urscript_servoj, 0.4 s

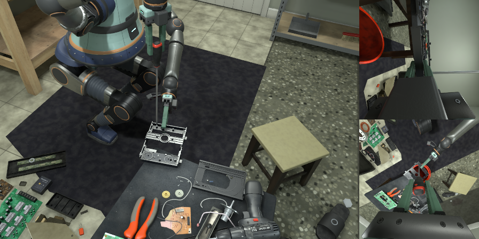R joints 150 46 -128 81 126 -106 59, 419 -329 374, -1 0 -100, 55 84 -1, 30. L joints 58 -16 -110 49 81 18 81, 441 -317 14, 31 -94 -16, 3 -15 99, 20. Torso joints 9. Camera 766 -1006 865, -24 64 -73, 92 39 4
servoj([2.6098, 0.8031, -2.2419, 1.4096, 2.2021, -1.8495, 1.0364]) # right
rq_move(160) # right
servoj([1.0207, -0.2770, -1.9259, 0.8490, 1.4176, 0.3174, 1.4129]) # left
rq_move(191) # left
set_torso([0.009])

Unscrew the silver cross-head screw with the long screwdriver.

servoj([2.6179, 0.8230, -2.2377, 1.4296, 2.2002, -1.8453, 1.9253]) # right
rq_move(190) # right
servoj([1.0191, -0.2783, -1.9282, 0.8458, 1.4147, 0.3242, 1.4165]) # left
rq_move(254) # left
